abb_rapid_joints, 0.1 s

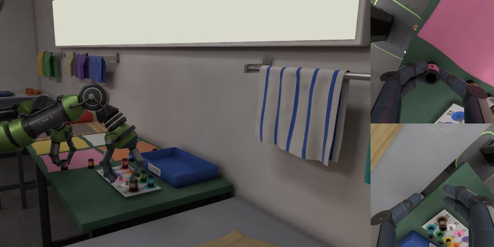R joints 22 -14 129 -12 -77 -164, 389 -371 133, 0 0 -100, -77 64 0, 38, tips 0 -28 145, 12 27 146, -12 27 146. L joints -35 -23 121 -34 -78 -119, 338 115 46, 0 -1 -100, 91 42 0, 17, tips 0 18 145, 12 -16 147, -12 -17 147. Torso joints 717. Base. Camera 41 -1241 487, 53 82 -21, 84 -54 0
T_ROB_R: MoveAbsJ [22.2,-13.7,128.8,-11.8,-76.7,-163.5], vmax, fine, tool0;
T_ROB_R: g_MoveTo 37.9;
T_ROB_R: Set_thumb [0.0,-28.0,144.9];
T_ROB_R: Set_index [11.5,27.3,146.5];
T_ROB_R: Set_middle [-11.5,26.9,146.1];
T_ROB_L: MoveAbsJ [-34.8,-22.6,120.9,-34.4,-77.7,-118.9], vmax, fine, tool0;
T_ROB_L: g_MoveTo 17.0;
T_ROB_L: Set_thumb [0.0,17.6,144.8];
T_ROB_L: Set_index [11.5,-16.3,146.9];
T_ROB_L: Set_middle [-11.5,-16.6,146.6];
Set_torso [716.7];
Set_base [0.0,0.0,0.0];

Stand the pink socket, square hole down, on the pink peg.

T_ROB_R: g_MoveTo 38.4;
T_ROB_R: Set_thumb [0.0,-27.7,144.8];
T_ROB_R: Set_index [11.5,27.9,146.4];
T_ROB_R: Set_middle [-11.5,27.4,146.0];
T_ROB_L: MoveAbsJ [-35.6,-20.4,125.7,-34.0,-83.9,-122.2], vmax, fine, tool0;
T_ROB_L: g_MoveTo 2.0;
T_ROB_L: Set_thumb [0.0,5.6,140.8];
T_ROB_L: Set_index [11.5,-6.3,142.9];
T_ROB_L: Set_middle [-11.5,-7.4,143.6];
Set_base [0.1,0.0,0.0];
